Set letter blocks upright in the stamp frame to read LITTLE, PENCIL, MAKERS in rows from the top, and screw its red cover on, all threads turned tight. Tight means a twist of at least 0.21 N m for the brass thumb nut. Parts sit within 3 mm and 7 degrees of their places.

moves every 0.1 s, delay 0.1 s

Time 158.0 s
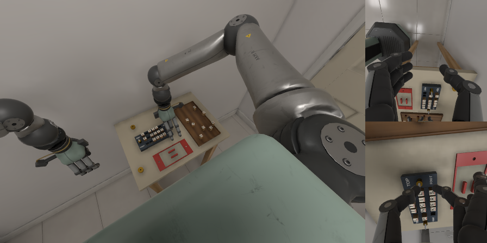C555 R484654350504600495551494414021t500480645i523592638m500519647r477590638e545543353 L404637295500600500447500585051t500535645i523466647m500466647r477466647e369536237 E469556

R560500509500501500500r500508494
R559499509i500504496e558508490
R559499508
R561500508500501499500
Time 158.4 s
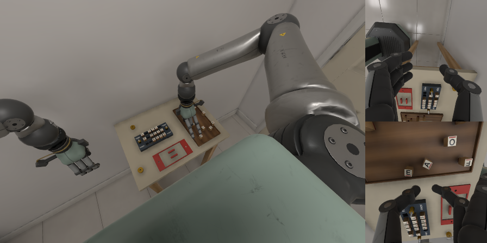C556 R510654355503600495550494414021t500480645i523599633m500519646r477602630e570544351 L404637295500600500447500585051t500535645i523466647m500466647r477466647e369536237 E469556

R559499509e550507479
R560499509e551511474
R552502507500501500500e540509476
R536507504e524505485
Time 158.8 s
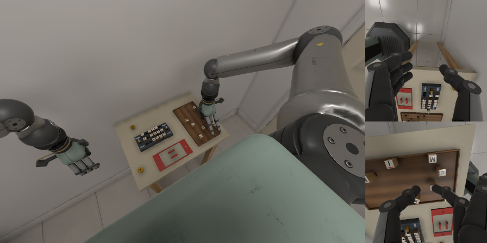C555 R532655358503600495549494413021t500480645i523599632m500519646r477602629e594547341 L403637295500600500447500585051t500535645i523466647m500466647r477466647e369537237 E469556

R518508502
R506508500
hold
R499500499
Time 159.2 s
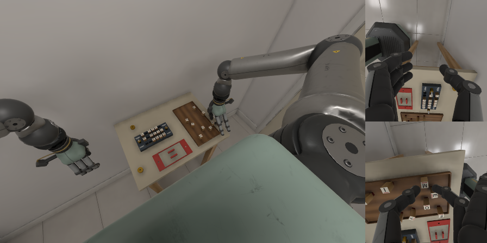C555 R545658360502600494549494413021t500480645i523599632m500519646r477602629e600549337 L403637295500600500447500585051t500535645i523466647m500466647r477466647e368536237 E469556

hold
hold
R499506499
R499512499
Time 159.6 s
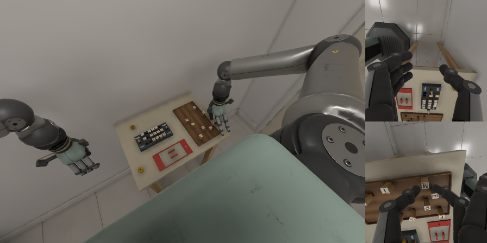C556 R546658360503600495549494413021t500480645i523599632m500519646r477602629e601549337 L403637295500600500447500585051t500535645i523466647m500466647r477466647e369536237 E469556

R499511498e495508503
R499506499e497507502
R500503499e497504502
R500500499e497502502
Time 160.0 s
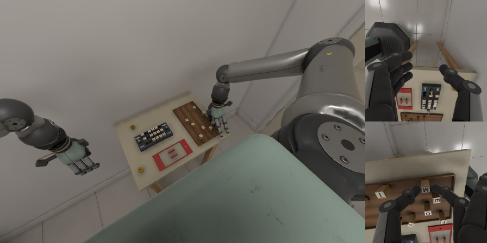C556 R545662360503600494549494413021t500480645i523599632m500519646r477602629e599551337 L403637295500600500447500585051t500535645i523466647m500466647r477466647e369536237 E469556

hold
hold
Rt500501500m500499500
Rt500504500m500496500
hold
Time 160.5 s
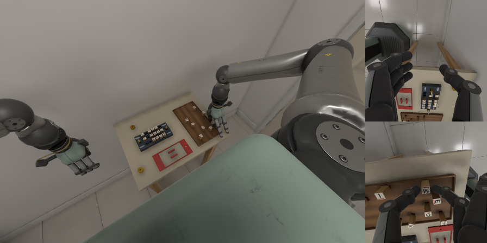C555 R545663360503600495549494413021t500480645i523599632m500519646r477602629e599552338 L403637295500600500447500585051t500535645i523466647m500466647r477466647e369536237 E469556

Rt500504500m500496500
Rt500504500m500495500
Rt500502500m500498500
Rt500504498i500503497m500493497
Rt500508497i500499500m500486494r500496503
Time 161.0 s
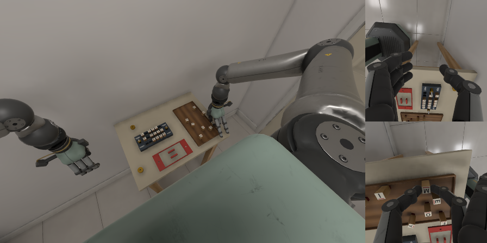C555 R545663360503600495549494413013t500484645i523599632m500515647r477602629e599552338 L403637295500600500447500585051t500535645i523466647m500466647r477466647e369536237 E469556

R500498499t500512495i500497503m500481491r500494505
R500492499i500495504m500483492r500494505
R500485499t500512495i500496503m500482492r500494505
R500477499i500495503r500494505
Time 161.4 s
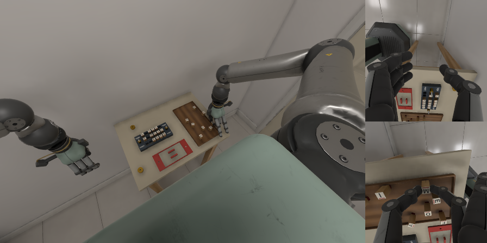C556 R545663360503600495549494413011t500485644i523595636m500513646r477598633e600551337 L403637295500600500447500585051t500535645i523466647m500466647r477466647e369536237 E469556

R498473498500501500500i500496503r500493505
R489477495501506500500i500497502
R476483490501512501500i500496503
R459491484501519503500i500498501r500497502
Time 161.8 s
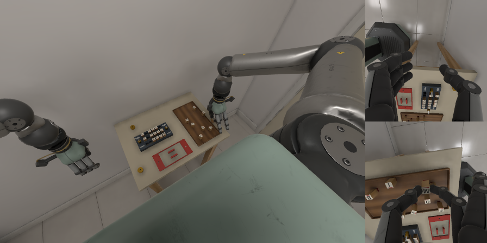C555 R543652360502600495545495411011t500485644i523590639m500513646r477590639e602549336 L403637295500600500447500585051t500535645i523466647m500466647r477466647e369536237 E469556

R445496479501526504500t500512495r500496502
R438499477500529505500e463500523
R437499476500530505500e459500523
R440499476499530505500i500505497r500496502e457504520
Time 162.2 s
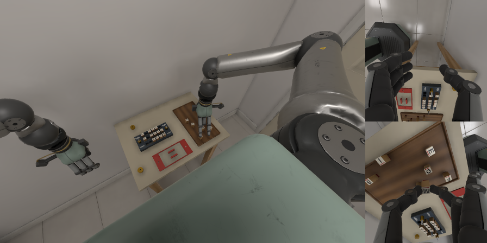C556 R525650353497600497517497401010t500485644i523585643m500513646r477586642e590549343 L403637295500600500447500585051t500535645i523466647m500466647r477466647e369536237 E469556

R439499476498531506500e456505518
R440499477498530506500
R439499477497530506500r500497501
R439499477497530506500
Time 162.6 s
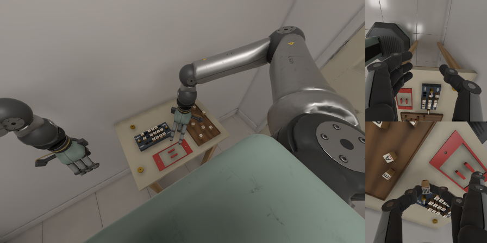C556 R495649342488599499467495406010t500485644i523588641m500513646r477582643e571550351 L403636295500600500447500585051t500535645i523466647m500466647r477466647e369536237 E469556

R439499477496530507500r500497501
R439499476495530507500e449512502
R443500477495528506500e450511499
R457507483496521505500e461514496
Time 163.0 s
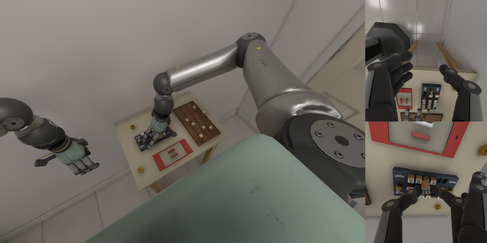C556 R472649334481598500435487426010t500485644i523589640m500513646r477579644e549555353 L404636295500600500447500585051t500535645i523466647m500466647r477466647e369536237 E469556

R475514490498513503500
R490516495499507502500
R498514498
R502510500
